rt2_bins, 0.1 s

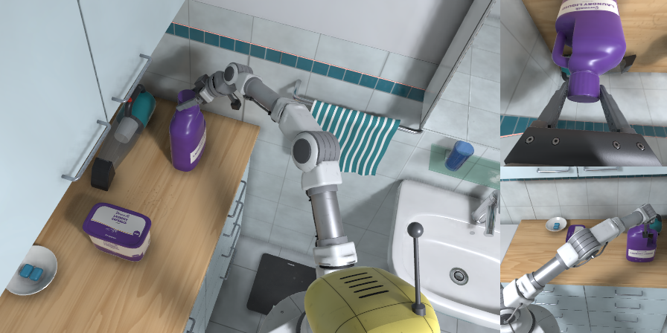R 792 21 269, 53 41 -74, -61 80 0, 57. Camera -150 408 1388, 47 -33 -82, -47 -88 8

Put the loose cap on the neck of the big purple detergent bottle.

0 128 128 128 128 128 105 105
